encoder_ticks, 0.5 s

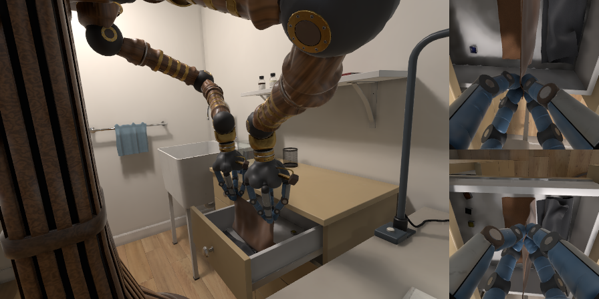R joints 73 68 -133 125 41 -71 -66, 427 -278 161, 8 0 -100, -70 71 -6, 0, tips 0 -8 180, 11 3 183, 0 12 181, -11 -1 183. L joints 11 73 -125 110 -126 68 -22, 427 -69 161, 9 0 -100, -71 -70 -6, 1, tips 0 8 182, 14 -5 181, 1 -12 181, -10 -1 183. Torso joints 463. Base. Camera 0 -781 494, 48 86 -18, 86 -50 -7
2884,2825,539,3473,2512,1244,1302,0,0,-8,180,11,3,183,0,12,181,-11,-1,183,2174,2876,628,3301,615,2819,1798,1,0,8,182,14,-5,181,1,-12,181,-10,-1,183,463,0,0,2048

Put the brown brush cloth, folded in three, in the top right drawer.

2894,2794,524,3439,2425,1277,1306,0,0,7,171,-16,0,168,0,-12,167,15,0,167,2160,2863,606,3268,543,2817,1824,0,0,-12,172,-10,0,167,0,9,167,15,0,167,463,0,0,2048
